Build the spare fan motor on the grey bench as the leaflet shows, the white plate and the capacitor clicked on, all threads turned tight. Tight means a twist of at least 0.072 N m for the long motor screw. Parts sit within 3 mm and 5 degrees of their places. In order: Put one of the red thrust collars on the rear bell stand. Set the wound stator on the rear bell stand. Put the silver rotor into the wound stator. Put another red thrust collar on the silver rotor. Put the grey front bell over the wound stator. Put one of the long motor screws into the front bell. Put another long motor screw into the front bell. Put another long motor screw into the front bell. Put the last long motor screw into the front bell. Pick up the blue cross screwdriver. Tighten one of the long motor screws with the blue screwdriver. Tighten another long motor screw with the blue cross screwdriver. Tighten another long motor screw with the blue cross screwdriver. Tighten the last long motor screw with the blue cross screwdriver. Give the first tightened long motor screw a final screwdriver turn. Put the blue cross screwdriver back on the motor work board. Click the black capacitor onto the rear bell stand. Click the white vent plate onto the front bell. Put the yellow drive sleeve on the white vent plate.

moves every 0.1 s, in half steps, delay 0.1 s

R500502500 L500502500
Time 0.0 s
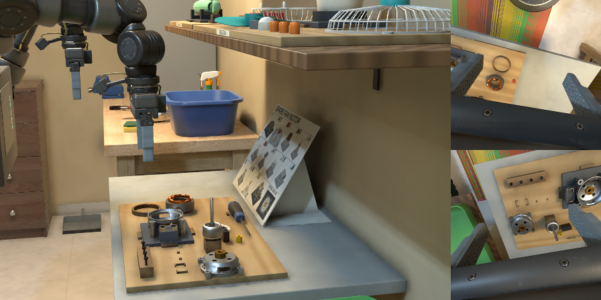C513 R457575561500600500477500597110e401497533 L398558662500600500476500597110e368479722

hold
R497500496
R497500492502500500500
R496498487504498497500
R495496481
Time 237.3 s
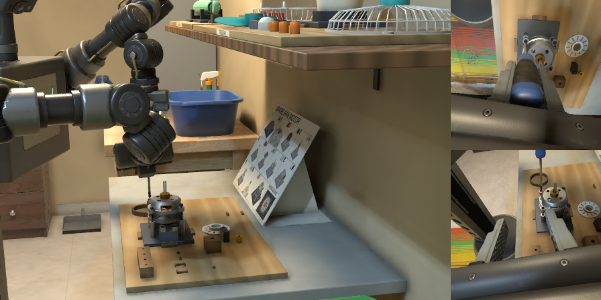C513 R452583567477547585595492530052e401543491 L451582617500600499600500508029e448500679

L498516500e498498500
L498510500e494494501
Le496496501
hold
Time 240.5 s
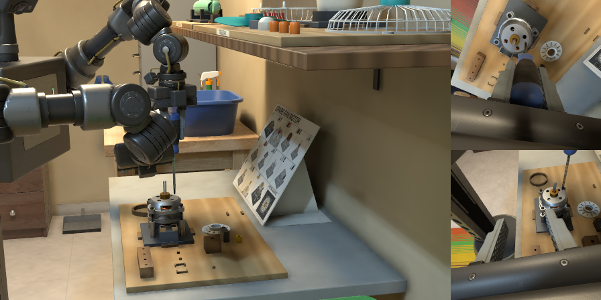C513 R452583567477547585595493530052e401543491 L468578612499600500585501553029e444499671

L513502461500482498500
L507502482
hold
hold
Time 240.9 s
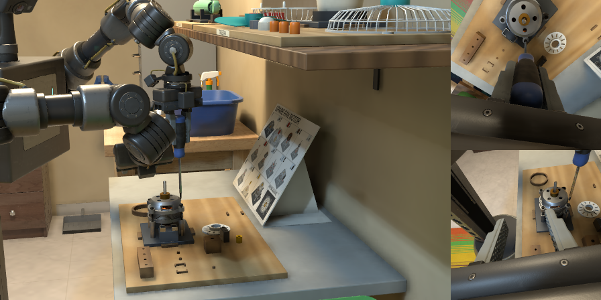C513 R452583567477547585595493530052e401543491 L471578603500600500577500564029e441502660

L498502500
hold
hold
L500512500
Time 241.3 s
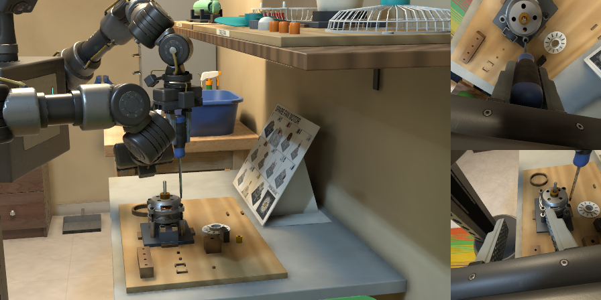C513 R452583567477547585595493530052e401543491 L471578603501600500577500564029e441502660

L500522500
L500526500
L500520500500508502500
L500512502500548500500
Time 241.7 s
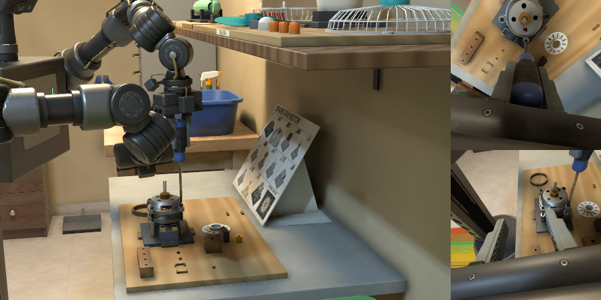C513 R452583567477547585595493530052e401543491 L471581603501600500577500564029e442504660

L500508500500594500500
L500506500500622500500e474468501
L500506500500628500500
L500506500500630500500
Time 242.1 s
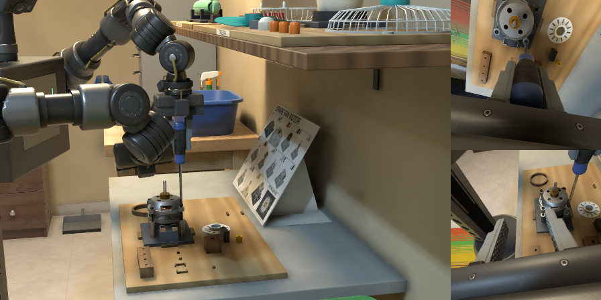C513 R452583567477547585595492530052e401543491 L472582603500600500598500518029e441502660

L500506500500630498500
L498506500500630498500e483484497
L500506500500630498500e491492497
L500506500500628500500e494496499
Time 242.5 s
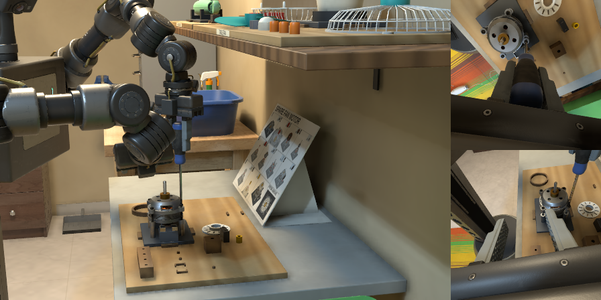C513 R452583567477547585595492530052e401543491 L471582603500600499576500435029e437498660

L502506500500630500500e498496500
L500506500500630500500e498496500
L500506500500630498500e498496500
L500506500500630500500e496498503
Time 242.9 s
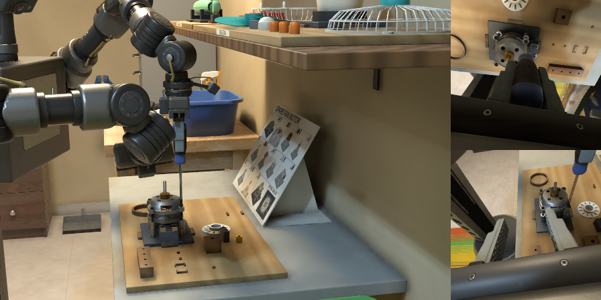C513 R452583567477547585595492530052e401543491 L472582603500600500499500400029e436497659

L500506500500630500500e498498502
L500506500500628500500e498496502
L500506500500630500500e498496502
L500506500498630500500e498498502
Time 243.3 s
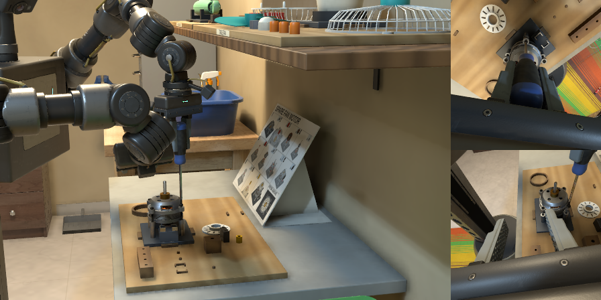C513 R452583567477547585595492530052e401543491 L471582603500600500423500437029e436497659

L500506500500632500500e498498502
L500506500500630500500e498498502
L500506500500632500500e500498502
L500506500500630500500e498498502
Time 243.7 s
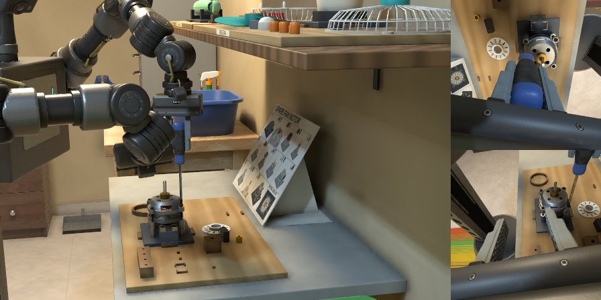C513 R452583567477547585595493530052e401543491 L471582603501600500402501519029e436497659

L500506500500630500500e498498502
L500506500500630502500e498498500
L500506500500622502500e498496500
L500506500500584500500
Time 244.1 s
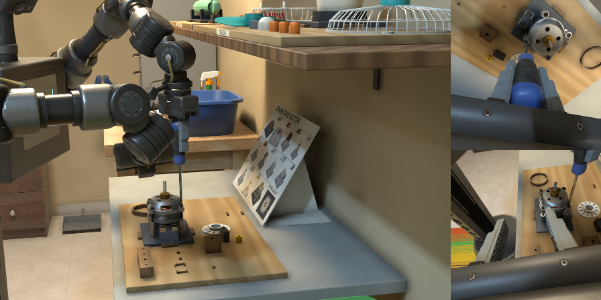C513 R452583567477547585595493530052e401543491 L471582603501600500452500588029e436497659

hold
hold
hold
L500498500500480502500
